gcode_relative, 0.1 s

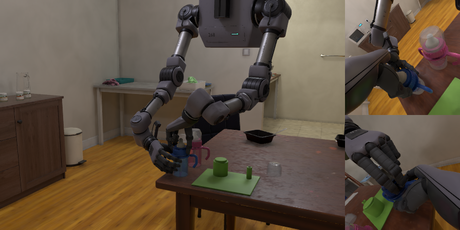R 471 59 63, -40 85 -34, 91 42 0, 53, tips 15 14 124, 24 81 126, 5 82 125, -14 81 122, -34 75 109. L 469 60 106, 0 0 -100, 9 100 0, 53, tips 15 -10 125, 23 -77 126, 5 -77 126, -11 -40 66, -27 -37 59. Base. Camera 1422 814 475, -75 -63 -19, -64 77 0

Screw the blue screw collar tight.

T1 G91 G1 X0.0 Y0.0 Z0.0 A0.0 B0.0 C0.0 S37.7
T2 G91 G1 X-0.3 Y-0.4 Z-0.4 A0.0 B0.0 C-4.1 S35.8
T2 M100 (thumb) 0.2 -3.3 -0.5
T2 M100 (index) -0.5 1.7 -0.1
T2 M100 (middle) 0.0 1.8 -0.3
